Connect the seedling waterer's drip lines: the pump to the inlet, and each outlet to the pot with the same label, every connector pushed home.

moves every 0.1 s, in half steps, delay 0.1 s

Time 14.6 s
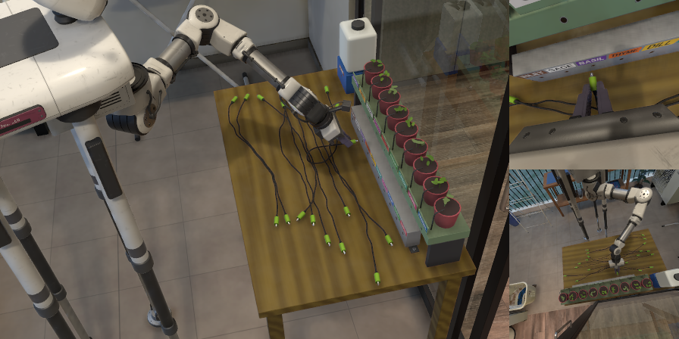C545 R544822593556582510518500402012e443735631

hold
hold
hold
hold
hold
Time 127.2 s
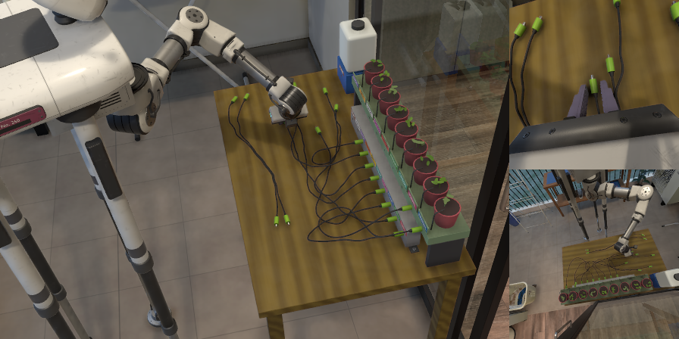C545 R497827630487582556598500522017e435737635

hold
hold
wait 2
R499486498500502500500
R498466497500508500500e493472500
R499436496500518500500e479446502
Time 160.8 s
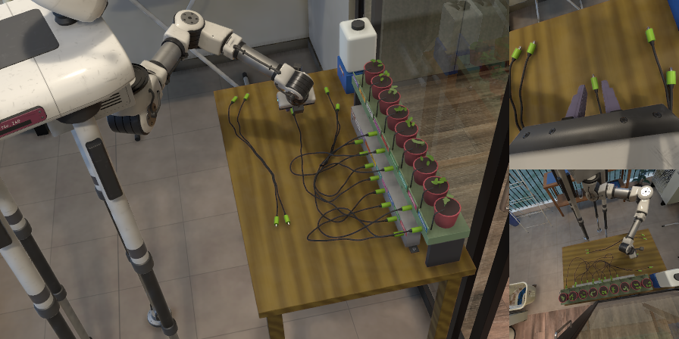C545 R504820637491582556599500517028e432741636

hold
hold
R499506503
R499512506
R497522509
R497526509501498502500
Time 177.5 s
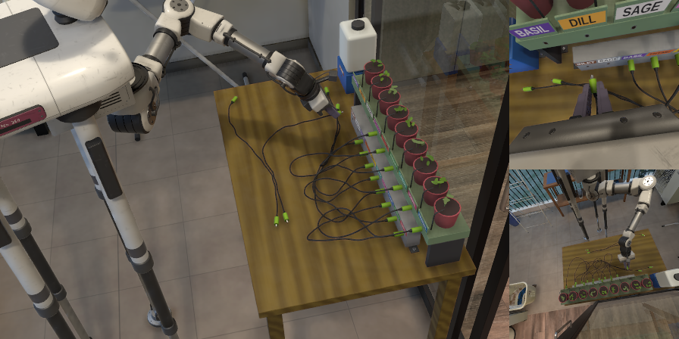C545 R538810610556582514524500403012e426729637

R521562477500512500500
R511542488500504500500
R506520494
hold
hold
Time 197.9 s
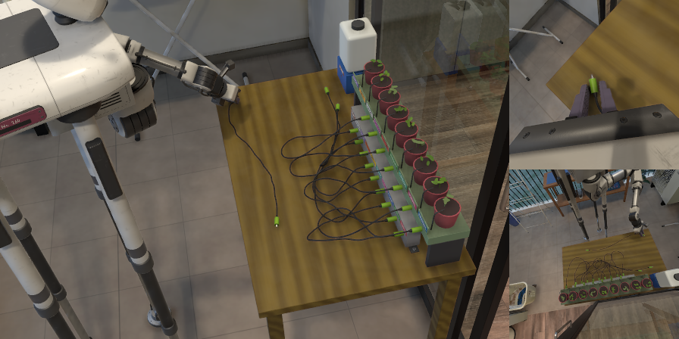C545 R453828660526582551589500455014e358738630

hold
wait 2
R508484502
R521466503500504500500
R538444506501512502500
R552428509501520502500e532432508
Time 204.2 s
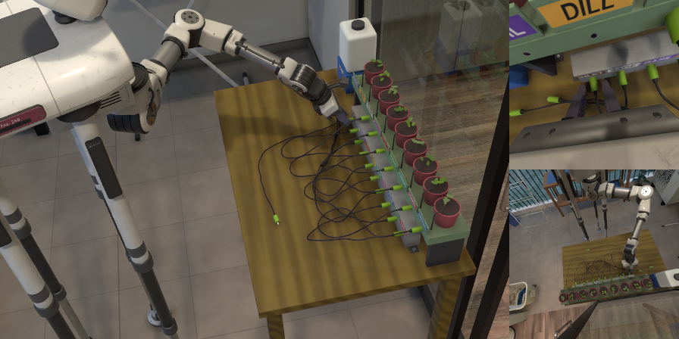C545 R545819618557582510517500401029e431739637

R478450507500470500500e493468500
R480440513500464500500
R480454520500460500500
R484484527500460500500
R491512534501460502500e518508495
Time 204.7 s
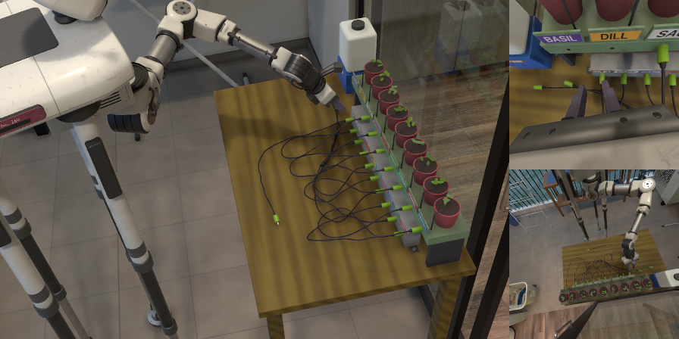C545 R539806621552582525543500410029e428732637

R497522535501460502500e524512493
R500522533500460500500e532518491
R500522533500460500500e529516490
R502520532500460500500
R504518531500460500500
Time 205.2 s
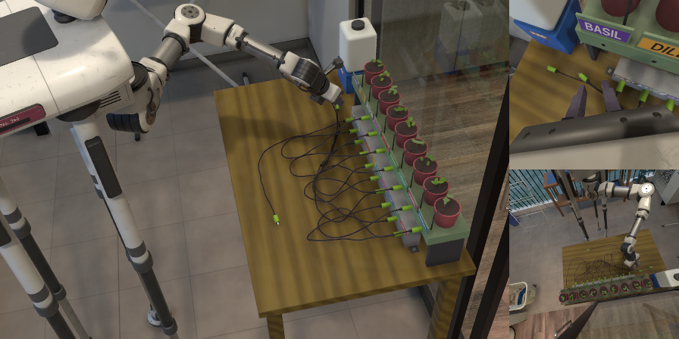C545 R538811630540582542573500431029e434736635

R507520529500462500500
R506536527501466502500
R504538521501472502500e535522484
R503530515500480500500
R501516509500488500500
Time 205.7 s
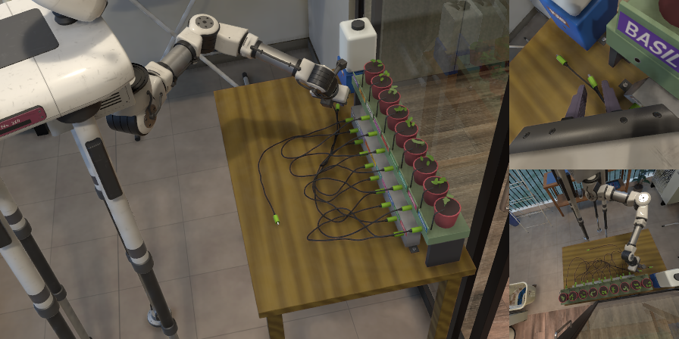C545 R539818637524582552591500458029e443742631

hold
hold
hold
R501504502502502499495
R504510507502506499500
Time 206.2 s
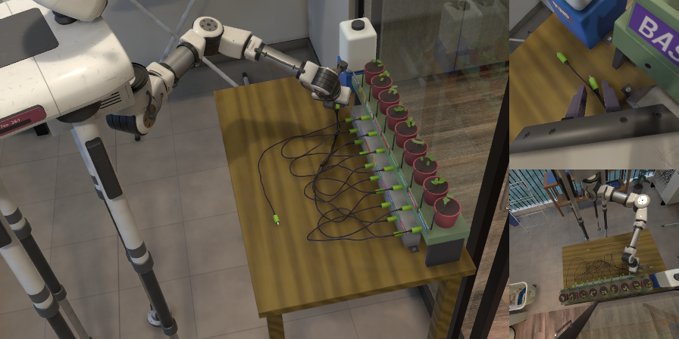C545 R540820638521582553593500463029e445744630

R505518511500510500500
R506524513499512498500
R504524509499508498500
R503520505500504500500
R502516503
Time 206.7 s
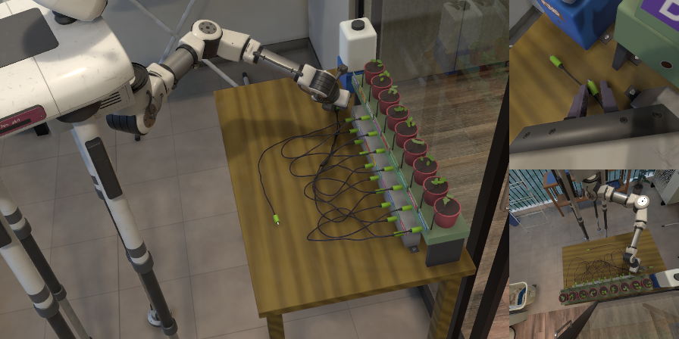C545 R541825641525582552590500457024e444747631

R500512500
R500510500
R500510500
R500508500498500501476
hold
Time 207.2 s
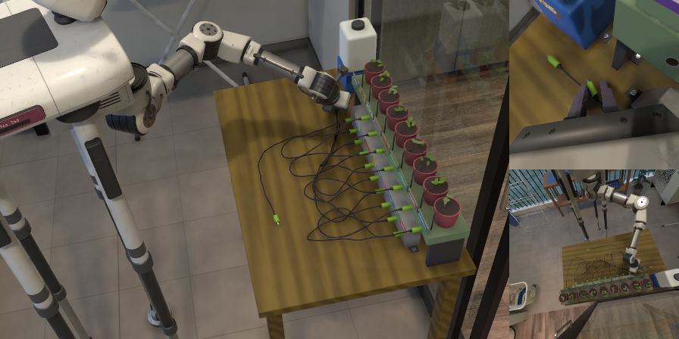C545 R541826641526581552590500456024e444748631

hold
R502510499499500498500
hold
hold
hold
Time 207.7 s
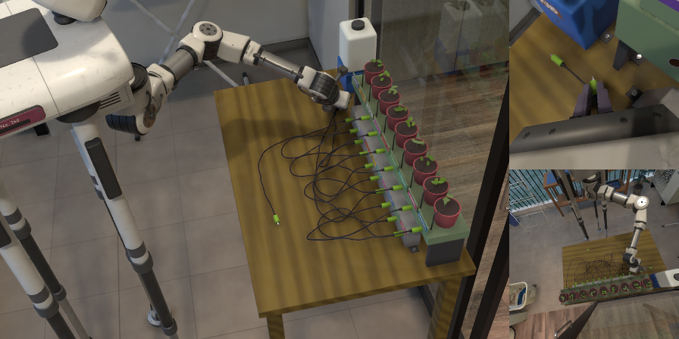C545 R541826641526581552590500456012e444748631

R501494497498502501500
R498476497498508501500e490480507
R495448496499518498500e472458516
R489424495499528498500
R483412489500534500500
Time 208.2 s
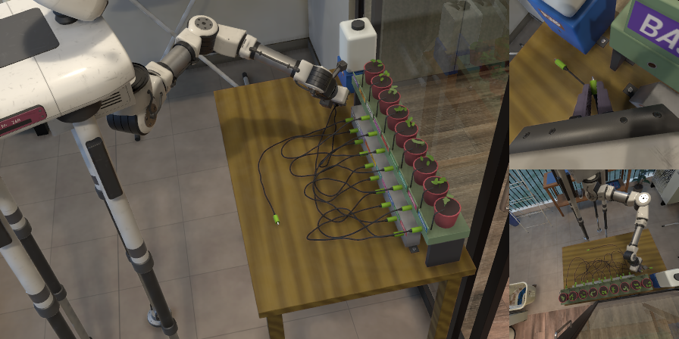C545 R540819640530581549585500448012e441744632

R478410488500536500500e437434520
R468416480500536500500
R455424472500538500500
R442446459500538500500
R439468451500538500500e422468508
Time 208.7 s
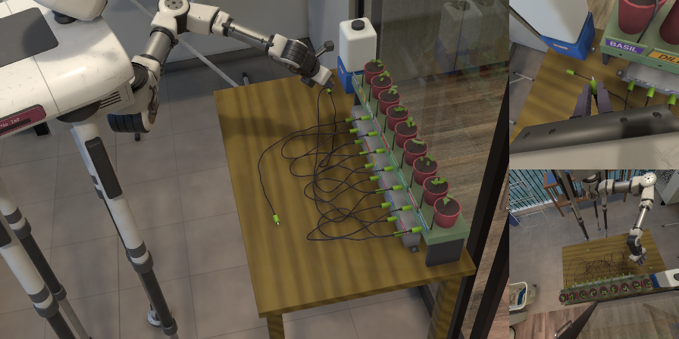C545 R531797635545581537563500423012e424728638

R471492438498538501500e459482503
R514508431498538501500e504500499
R552520437498538501500e541516497
R573524454500536500500e556522494
R576520469500534500500
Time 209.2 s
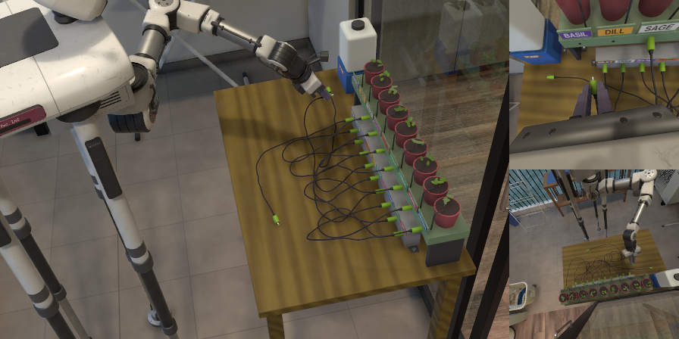C545 R532798619554582519533500406012e417725639

R568516479500528500500
R550516489500516500500
R533516495
R515510497
hold
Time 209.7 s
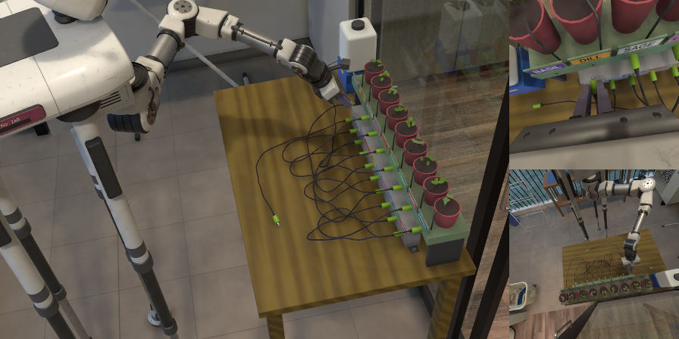C545 R546802615557582510517500401012e430731636

hold
R506498501501502494500
R513496498502502489500
R515494497501500487500e498506501
R515494497501500487500
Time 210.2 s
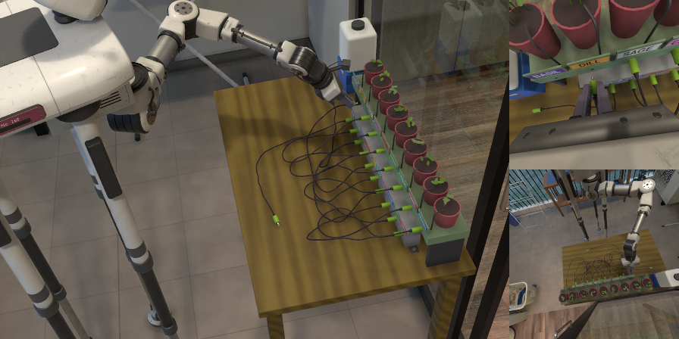C545 R548801615561579510516500401012e430733637

R513496498
R513500501
R513500501
R511500502
R513498501
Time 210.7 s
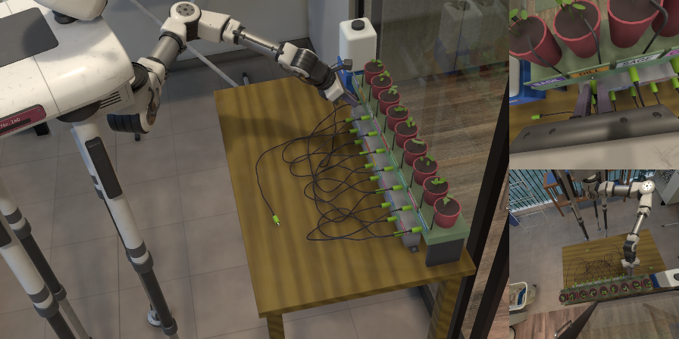C545 R551801615564576510516500401012e431734636

R516498502
R518498502502500496500
R519498504501500494500
hold
hold
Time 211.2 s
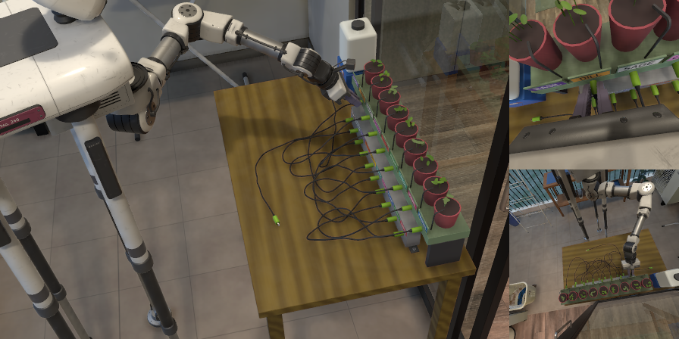C545 R553801615564576511517500401012e433734636

R508498502
R504498502501500497500
R500498500
R497498499502500499500
hold
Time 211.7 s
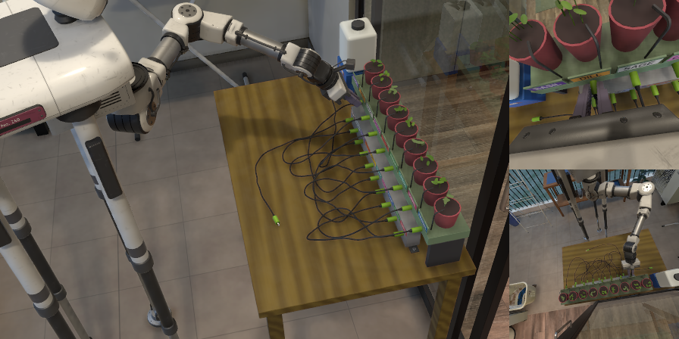C545 R553801615564576511517500401012e432735636

hold
R497498499500500500516
hold
hold
hold
R498498501
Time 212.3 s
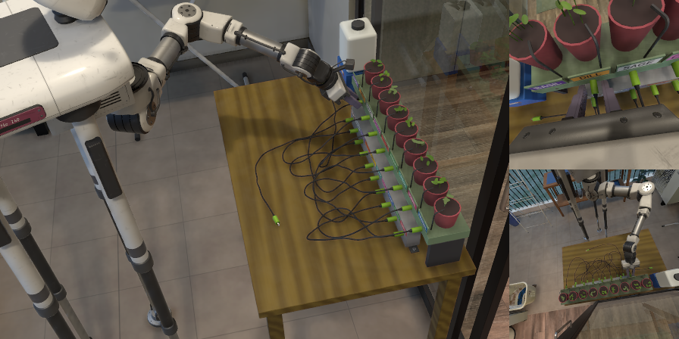C545 R553801615564576511517500401028e432734636

R493488500e491482501
R482474502500498500500
R467470508498490501500
R457478519498480501500
R455490534499470503500
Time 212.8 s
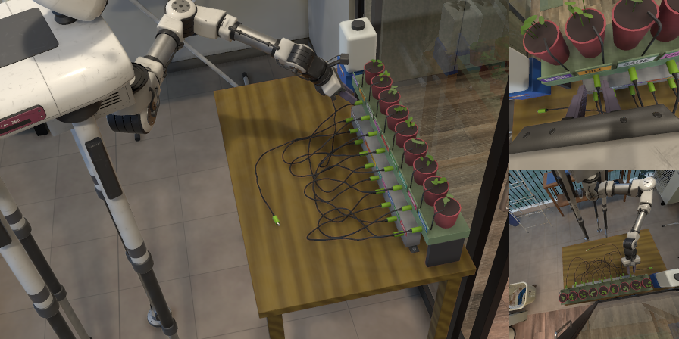C545 R547796616563576514522500402028e429731637

R461502550498464504500e482496505
R472516559497462502500e492504503
R480530564497462502500e501514502
R487536564498462504500e512522500
R491532566498460504500e513518498
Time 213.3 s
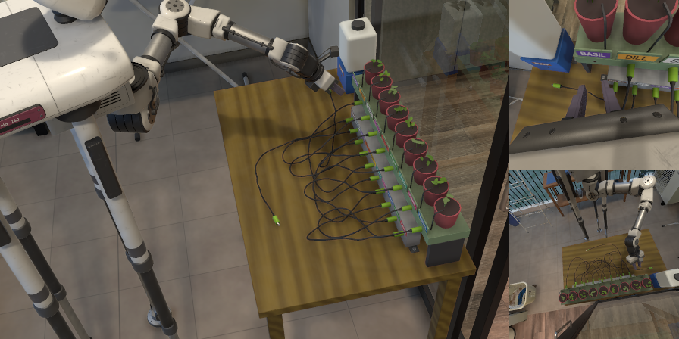C545 R539799630554578532552498415028e424731638

R491530563499460503500e521516496
R491528563499462503500
R492532560498462504500
R492536560498462504500
R492540558499462503500e528522491
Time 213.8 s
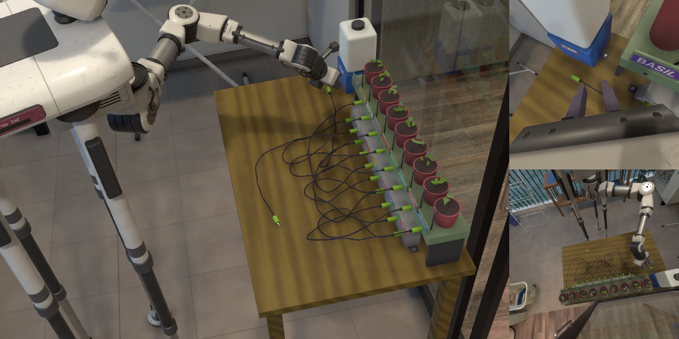C545 R537808647537580546579499438028e429736637

R494540552498462501500
R494540545497464502500
R494538538498470504500
R498532526499478503500
R498522516500486500500
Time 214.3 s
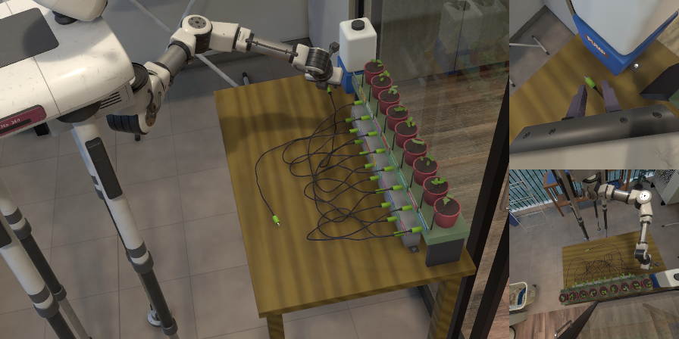C545 R535818660520582554594500466028e437744634

R499510506500494500500
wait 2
R500500500
hold
R501506504500498500500
R501512509
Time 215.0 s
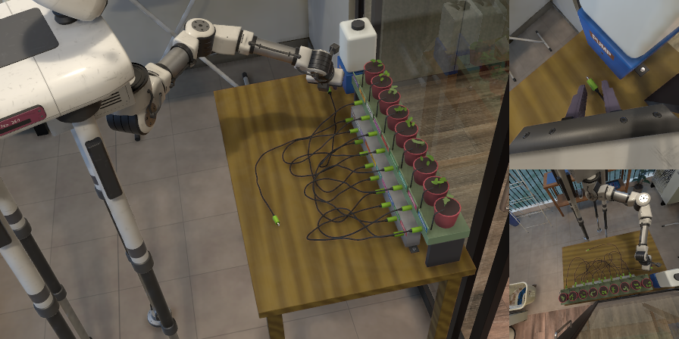C545 R535820661517582555595500470028e439746633

R502520513500498500500
R501526516500498500500e507508496
R500526512
R501520504
R500516500
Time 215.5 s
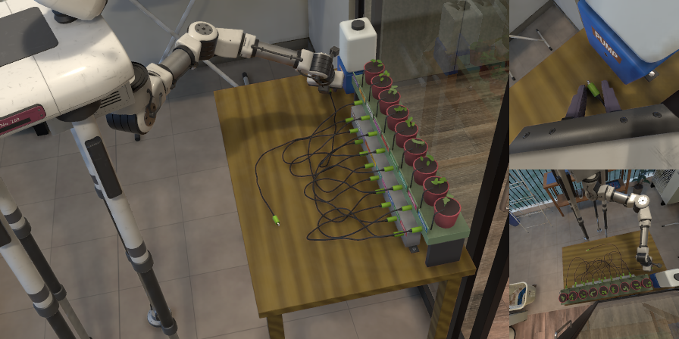C545 R535826664516582555596500472028e440749633

R500510500
R500506500
hold
hold
R500506500500500500472
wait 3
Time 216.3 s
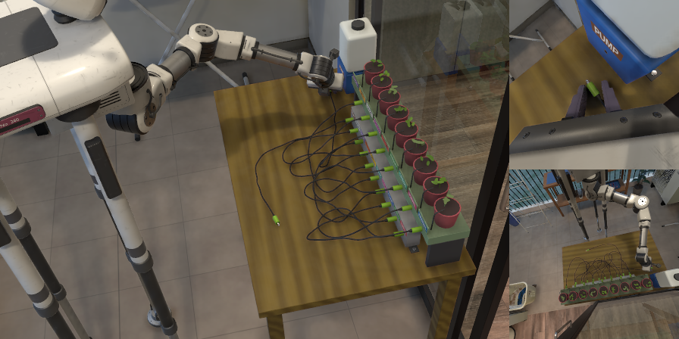C545 R535827664517582555596500472028e441750632

hold
hold
hold
hold
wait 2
R497490499500502500500
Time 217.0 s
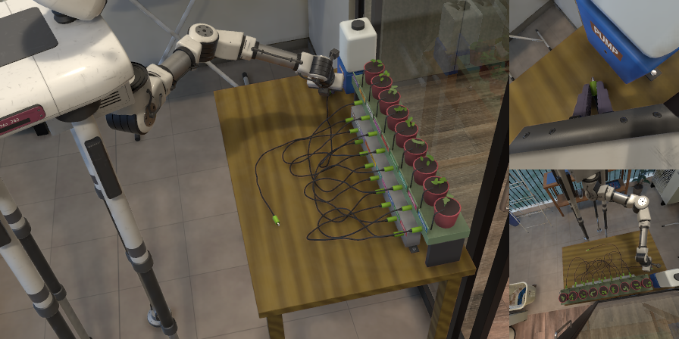C545 R535827664517582555596500472012e441750632

R496474498500506500500
R495448496500518500500
R493430493500528500500e458450520
R488422489500536500500
R483420482498538501500
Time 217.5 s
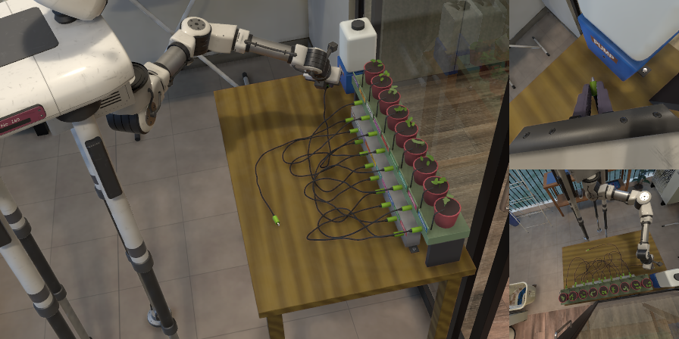C545 R534817663523581553592500460012e435744635

R474424474498538501500e430446517
R466430467500538500500e428448514
R457446456500538500500e421458511
R452464445500538500500e419468508
R454480437500538500500e427480505
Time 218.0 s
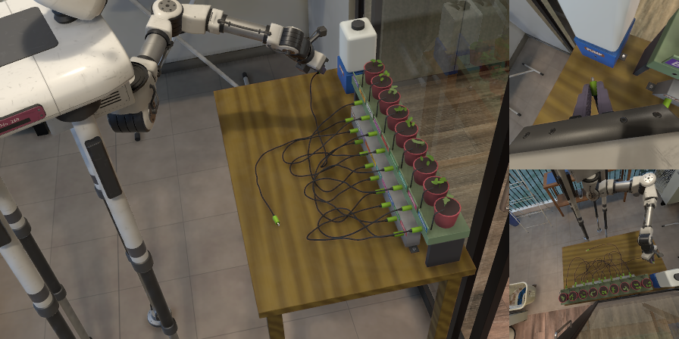C545 R527799655540582542573500431012e416731640

R467490431498538501500e446486502
R503500436498538501500e486496500
R540510445498538501500e522508500
R567518456500540500500e543520500
R576520469500538500500e554522498
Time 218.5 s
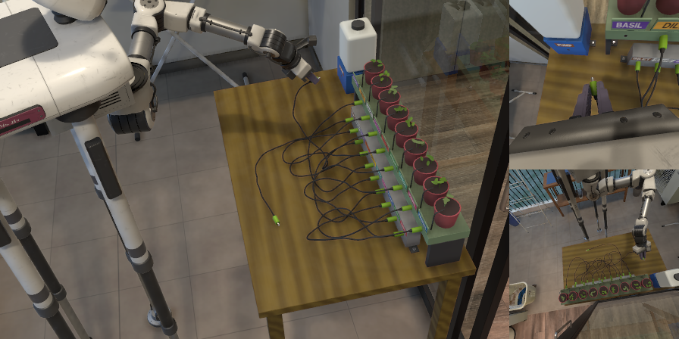C545 R524797639551582526544500410012e408728640

R572516479499534498500e554520495
R565510486499530498500
R548512493500518500500
R532514494
R517512496
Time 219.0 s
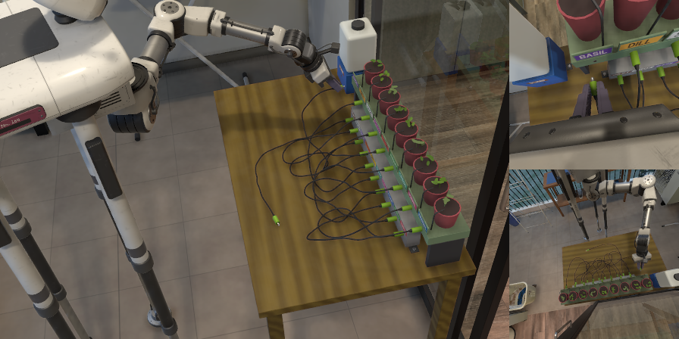C545 R541801634557582510518500402012e421733639

hold
R498500501
hold
hold
hold
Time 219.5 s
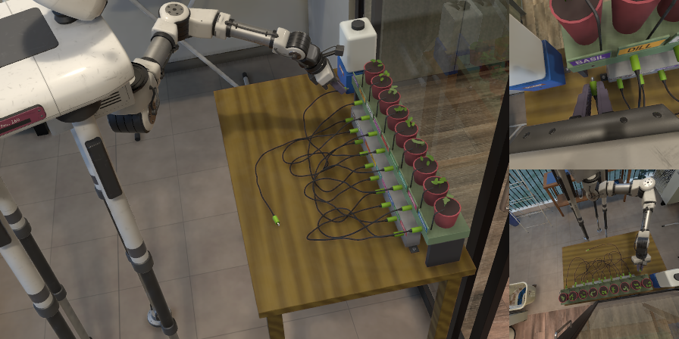C545 R543802633557582510518500402012e423735639

R515496497500502500500
R527494494
R526496495
R516500499
R512500504
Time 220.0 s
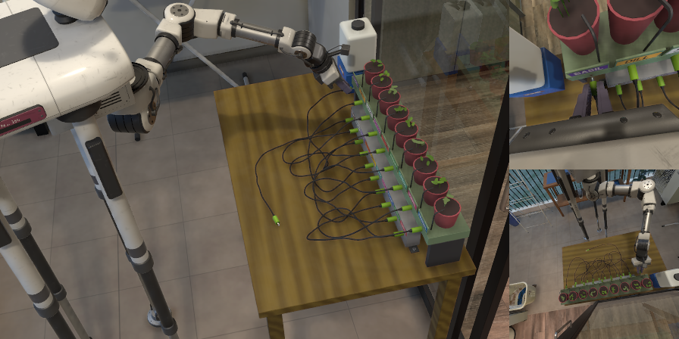C545 R547801632557582510517500401012e426735638

R513500501
R513500501
R516498502
R518498502501500497500
R521498503501500494500
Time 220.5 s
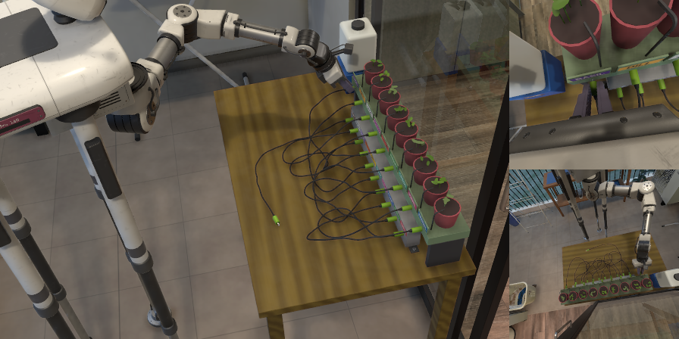C545 R549801633556583510517500401012e429736637

R520498501
R516498502
R508498502e500498500
R503500501501500497500e500494500
R500500500
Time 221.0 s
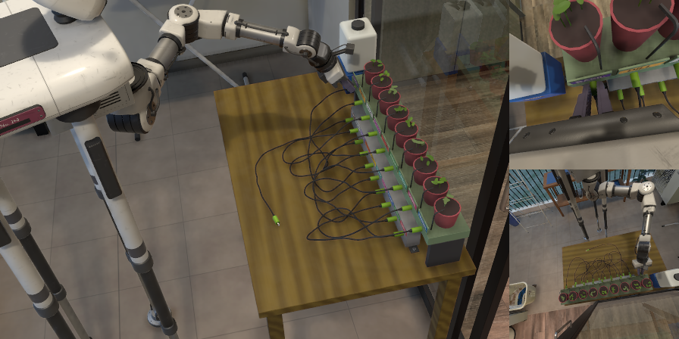C545 R550801633556582510517500401012e430736637

R497500499500500500500
hold
hold
R497500499500500500516
hold
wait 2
